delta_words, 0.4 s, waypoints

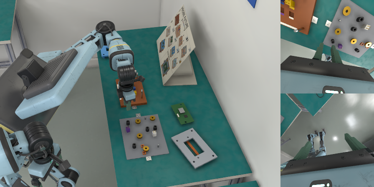R -287 990 620, 0 100 0, -29 0 -96, 110. L -58 1230 1175, 0 100 0, 36 0 -93, 26. Base. Camera 1337, 0 70 72, 100 0 0

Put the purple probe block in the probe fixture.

R right 0 tipaway 0 L right 3 down 25 near 69 ccw 4 B500500500
